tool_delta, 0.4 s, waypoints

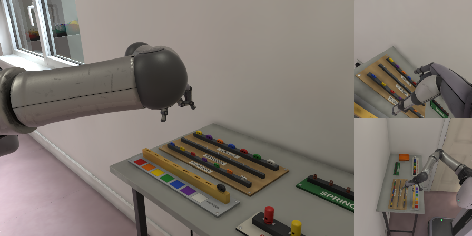R -12 335 867, 6 100 6, 81 -8 58, 61, tips 13 -11 103, 13 89 104, 6 37 63, -8 34 56. Base. Camera 1265, -2 38 93, 100 5 0

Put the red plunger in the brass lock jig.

R486499517499499500499t500500500i501500500m500500500r500500500 B500500500
